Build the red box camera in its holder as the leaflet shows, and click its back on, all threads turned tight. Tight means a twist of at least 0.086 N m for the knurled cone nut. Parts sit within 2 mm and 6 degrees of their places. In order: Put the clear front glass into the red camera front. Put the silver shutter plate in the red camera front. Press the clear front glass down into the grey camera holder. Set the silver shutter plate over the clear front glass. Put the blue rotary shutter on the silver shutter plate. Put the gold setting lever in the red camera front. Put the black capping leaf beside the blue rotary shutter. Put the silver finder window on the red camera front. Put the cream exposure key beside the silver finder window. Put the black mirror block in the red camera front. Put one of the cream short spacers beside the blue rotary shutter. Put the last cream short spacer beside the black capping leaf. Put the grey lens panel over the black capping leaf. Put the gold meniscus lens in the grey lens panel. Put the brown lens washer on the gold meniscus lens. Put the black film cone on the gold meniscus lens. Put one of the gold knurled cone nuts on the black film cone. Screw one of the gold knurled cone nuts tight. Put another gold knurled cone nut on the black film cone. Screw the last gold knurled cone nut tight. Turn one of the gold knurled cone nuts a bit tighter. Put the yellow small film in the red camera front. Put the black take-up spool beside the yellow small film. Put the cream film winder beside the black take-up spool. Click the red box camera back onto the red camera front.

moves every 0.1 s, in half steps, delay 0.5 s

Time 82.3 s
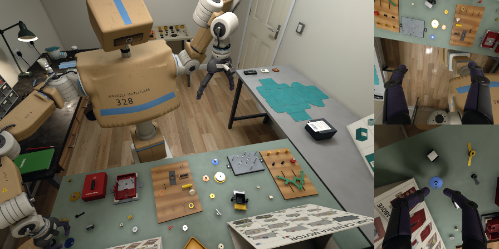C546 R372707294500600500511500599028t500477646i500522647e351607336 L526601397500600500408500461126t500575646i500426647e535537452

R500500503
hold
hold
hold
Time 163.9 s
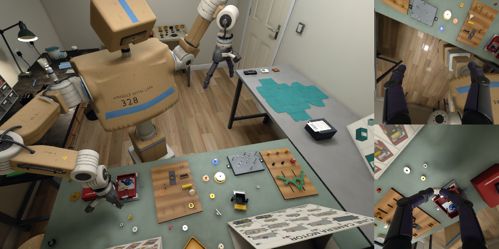C546 R420692324500600500417500556009t500487645i500512646e375594321 L532601419500600500418500442126t500575646i500426647e529537474

R493550516500528500500e508536501
R496544508e508528501
R498526504e506516501
hold
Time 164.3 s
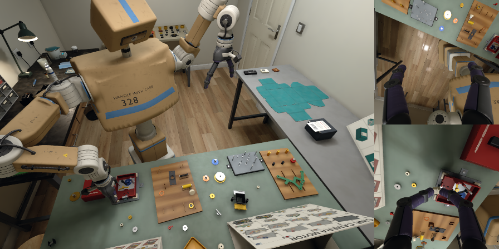C546 R416695334500600501462499593009t500487645i500512646e372598321 L533601419500600500418500442126t500575646i500426647e529537474

R498498501
hold
hold
R500504503
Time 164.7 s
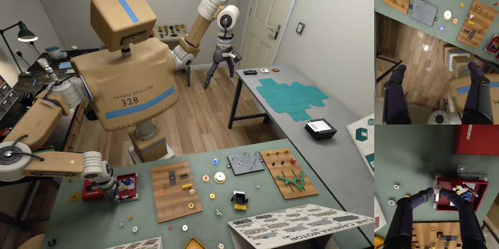C546 R415705337500600501480499598009t500487645i500512646e373605321 L533601419500600500418500442126t500575646i500426647e529537474

R500510503500498500500
R500510503
R501506502
hold
R500502503
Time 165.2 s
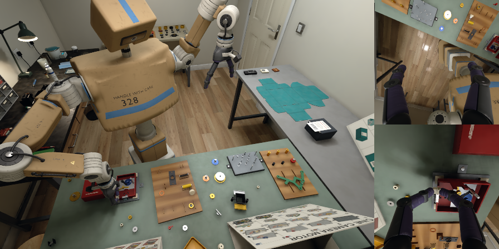C546 R415706337500600501479499598009t500487645i500512646e373605321 L533601419500600500418500442126t500575646i500426647e529537474

hold
hold
R500498500
R500496500
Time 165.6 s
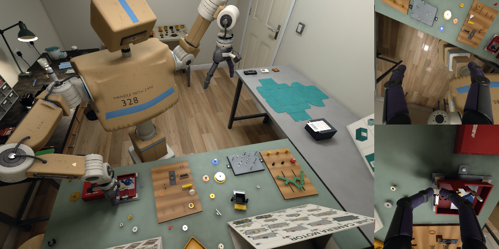C546 R415708337500600501478499598009t500487645i500512646e374607321 L533601419500600500418500442126t500575646i500426647e529537474

hold
R500498500
hold
R503498503
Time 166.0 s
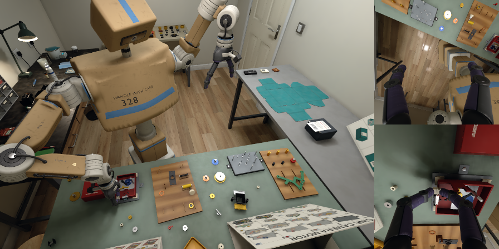C546 R415708337500600501478499598009t500487645i500512646e374607321 L533601419500600500418500442126t500575646i500426647e529537474

R501498504
R499498506
R497496505
R494496505
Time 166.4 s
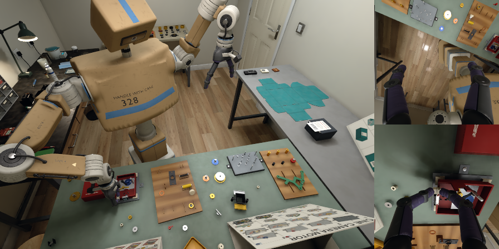C546 R415708337500600501478499598009t500487645i500513646e374607321 L533601419500600500418500442126t500575646i500426647e529537474

R493498501
R496498498
R500498497
R503498497
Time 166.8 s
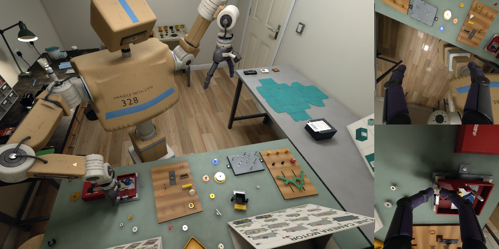C546 R415708337500600501478499598009t500487645i500512646e374607321 L533601419500600500418500442126t500575646i500426647e529537474

R504498499
R505498503
R501498504
R498500504
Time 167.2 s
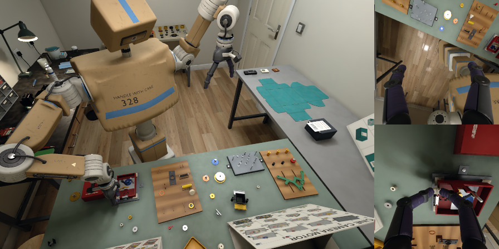C546 R414708337500600501478499598009t500487645i500513646e373607321 L533601419500600500418500442126t500575646i500426647e529537474

hold
R497498503
hold
hold
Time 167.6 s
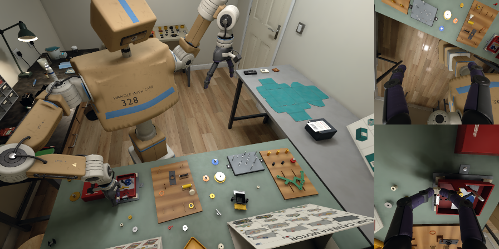C546 R415708337500600501479499598009t500487645i500513646e374607321 L532601419500600500418500442126t500575646i500426647e529537474

hold
hold
hold
R498498501
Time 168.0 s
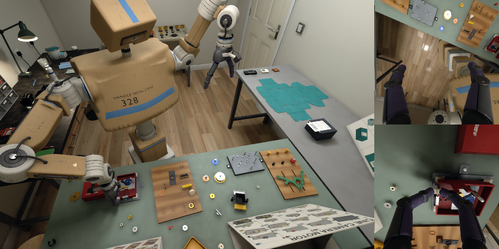C546 R415709337500600501479499598009t500487645i500513646e374607321 L533601419500600500418500442126t500575646i500426647e529537474

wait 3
R498504501
R498510501
R497510503
R500506503
hold
hold
Rt500517492i500471484
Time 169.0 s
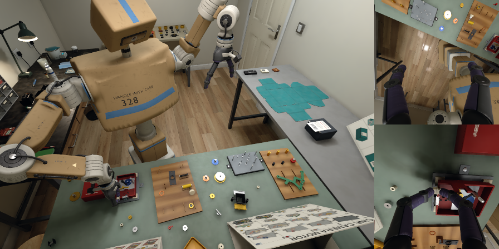C546 R415709337500600501478499598009t500487645i500513646e374608321 L533601419500600500418500442126t500575646i500426647e529537474

Rt500506498i500489496
Rt500499500i500501500
Rt500497500i500503500
Ri500503500
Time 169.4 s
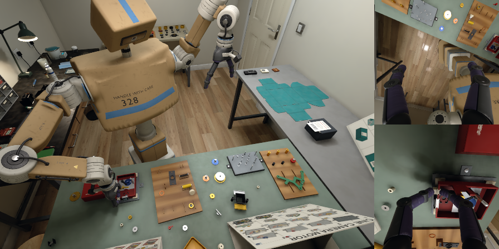C546 R415711337500600501478499598009t500487645i500513646e374609321 L533601419500600500418500442126t500575646i500426647e529537474

Ri500502500
Rt500499500
Ri500502500
Rt500498500i500502500
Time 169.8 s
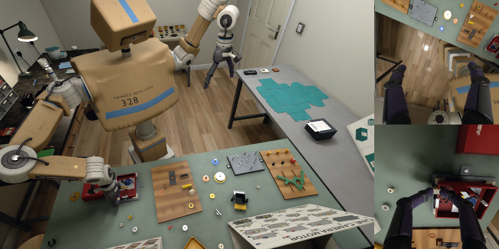C546 R415711337500600501478499598011t500485645i500513646e374609321 L533601419500600500418500442126t500575646i500426647e529537474

Rt500498501i500502500
hold
Ri500501500
hold
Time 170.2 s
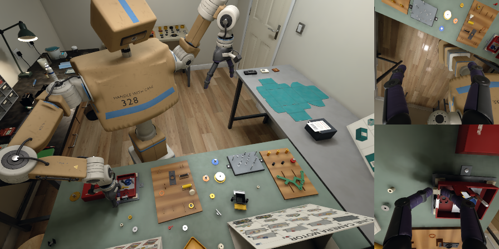C546 R415711337500600501478499598017t500483645i500516646e374609321 L533601419500600500418500442126t500575646i500426647e529537474

R498496501
R498484501
R498468501
R500446503
R500428503
R498430501
R498446501
R500470503
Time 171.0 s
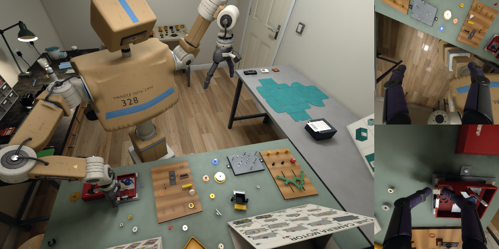C546 R415710337500600501478499598021t500481646i500519646e374608321 L533601419500600500418500442126t500575646i500426647e529537474

R500488503
hold
hold
R480498488501510502500t500496500i500504500
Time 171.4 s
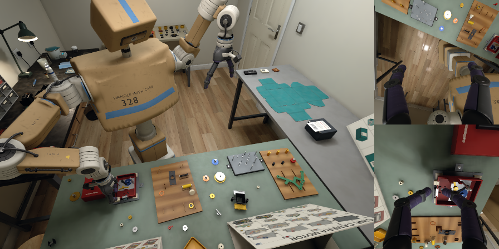C546 R414697337500600501478499598021t500481646i500519646e371601321 L533601419500600500418500442126t500575646i500426647e529537474

R459498472503524503500
R435500453504538505500e436492511
R415500438504548505500
R404500431504552507500
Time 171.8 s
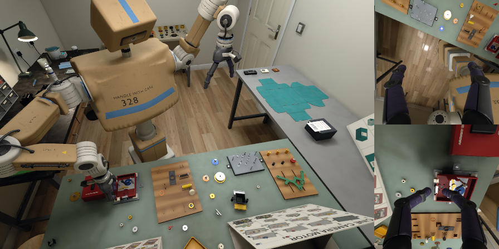C546 R415694337500600501478499598021t500481646i500519646e371599321 L533601419500600500418500442126t500575646i500426647e529537474

R400500429504554507500
R398500426503556510500
R399500428502556512500
R402500428502556512500
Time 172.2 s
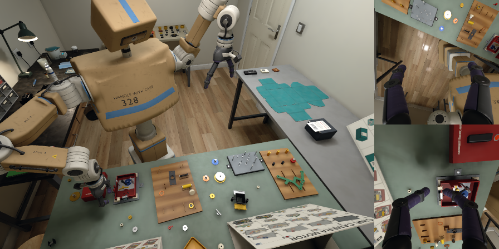C546 R407694331498600503494497600028t500477646i500522646e362598322 L533601419500600500418500442126t500575646i500426647e529537474

R402502428502556512500
R408516433500552513500e518506493
R414532439497548513500
R438534453498534510500
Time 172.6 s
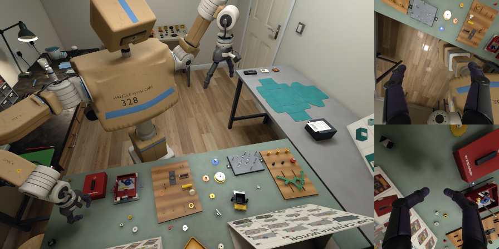C546 R386695316496600508534494594029t500477646i500523646e346599328 L532601419500600500418500442126t500575646i500426647e529537474

R457528470498522507500
R480514485497510505500
R495504497497504503500
hold
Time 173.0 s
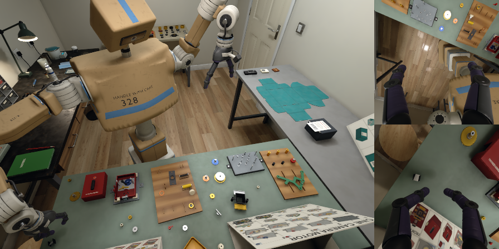C546 R365697301492599514569495573029t500477646i500523646e344600329 L532601419500600500418500442126t500575646i500426647e529537474

hold
hold
R500496503
R500506503
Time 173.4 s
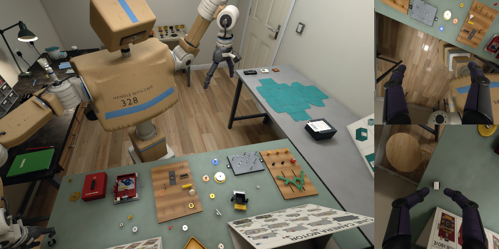C546 R354703293490598515581499558029t500477646i500523646e349604327 L532601419500600500418500442126t500575646i500426647e529537474

R501524504500498500500
R503536503
R501540504
R500536503
R500526503
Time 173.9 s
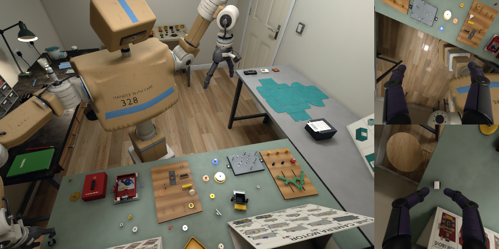C546 R355703293490599514581500558029t500477646i500523646e349604327 L532601419500600500418500442126t500575646i500426647e529537474

R501516504
hold
hold
hold
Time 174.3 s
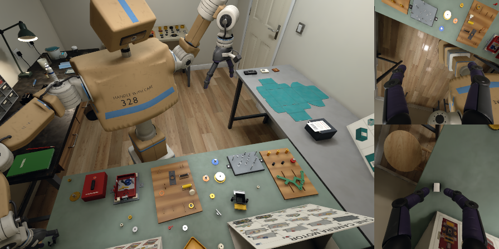C546 R355711293490598515581500559029t500477646i500523646e352609326 L532601419500600500418500442126t500575646i500426647e529537474

hold
hold
hold
R503494503
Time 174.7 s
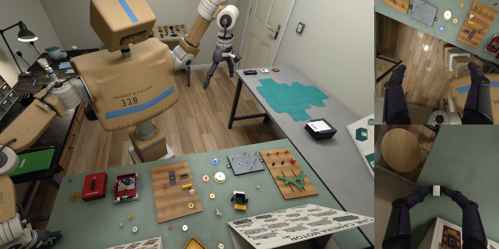C546 R355715293490598514581500559029t500477646i500523646e354612326 L532601419500600500418500442126t500575646i500426647e529537474

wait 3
Rt500505500i500495500
hold
Rt500505500
Rt500505500i500495500
Rt500505500i500495500
Rt500501500i500499500
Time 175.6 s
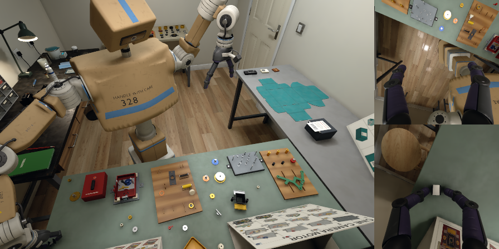C546 R355715293490598514581500559029t500477646i500523646e354611326 L532601419500600500418500442126t500575646i500426647e529537474

Rt500506497i500491496
Rt500512494i500482492
Rt500516493i500476489
Ri500477490
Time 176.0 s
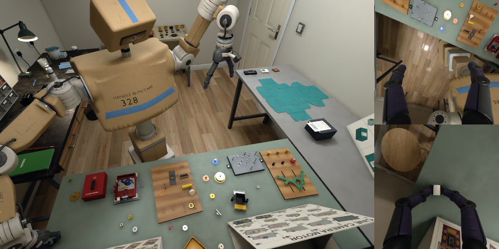C546 R355715293490598514581500559018t500483646i500518647e354611326 L532601419500600500418500442126t500575646i500426647e529537474

hold
hold
R500492503
R500484503
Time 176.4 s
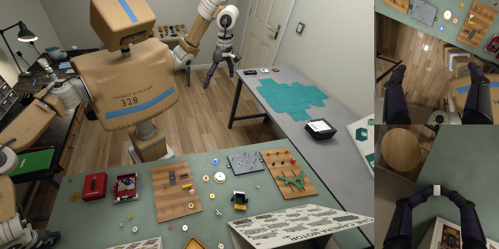C546 R355715293490598514581500559015t500485645i500516646e354611326 L532601419500600500418500442126t500575646i500426647e529537474

R500472503
R501464504
R501462504
R500466503
R500478503
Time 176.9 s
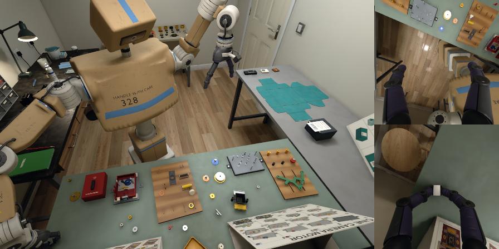C546 R355714293490598514581500559014t500485645i500516646e354611326 L532601419500600500418500442126t500575646i500426647e529537474

hold
hold
hold
R509474511
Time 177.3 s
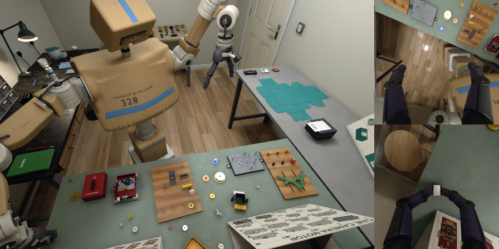C546 R355708293490599514581500559014t500485645i500516646e351607326 L532601419500600500418500442126t500575646i500426647e529537474

R521452519500504500500
R543438537500508500500
R564438553500512500500
R586456567500516500500
R596482576500520500500e511490494
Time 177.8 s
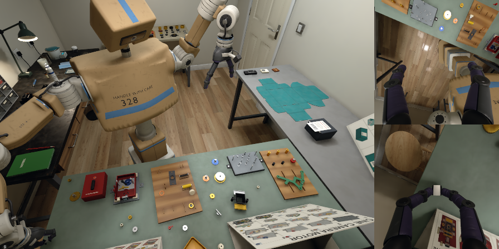C546 R355706293490598514581500559014t500485645i500516646e350606326 L532601419500600500418500442126t500575646i500426647e529537474

R601496582502520499500e525494487
R604498583503522497500
R603498584503522497500
R601498582502520499500
